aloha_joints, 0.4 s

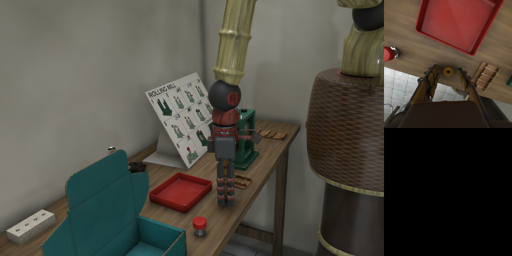R joints -57 61 -9 116 0 12 33, 323 444 31, 0 -1 -100, 40 -92 1, 53. Torso joints 383. Camera -4 1128 490, 50 -80 -33, -85 -52 -5
[-0.989, 1.067, -0.157, 2.016, -0.007, 0.217, 0.583, 0.40, 0.383]

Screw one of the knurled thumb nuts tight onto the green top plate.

[-0.989, 1.067, -0.158, 2.015, -0.006, 0.220, 0.582, 0.12, 0.383]
